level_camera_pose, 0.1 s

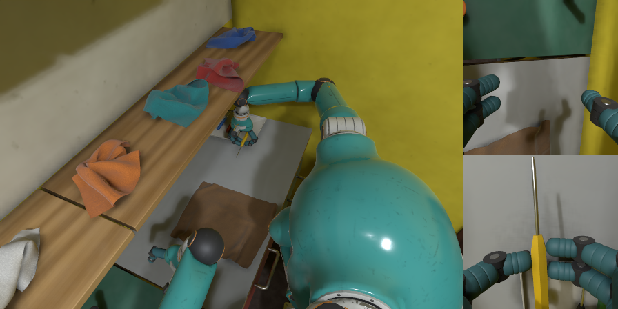R -12 804 848, -1 100 0, -92 -1 39, 10, tips 0 -15 129, 12 12 131, -12 12 130. L -220 708 288, -56 82 14, -73 -56 38, 79, tips 0 49 145, 12 -47 147, -12 -48 147. Base. Camera 1659, -5 71 70, 100 7 0
R497701462499600500408499539010t500500500i500500500m500500500 L445677322444582514427444538079t500500500i500500500m500500500 B500500500

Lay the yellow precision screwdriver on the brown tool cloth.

R497701461499600500408499539000t500503499i500498499m500498499
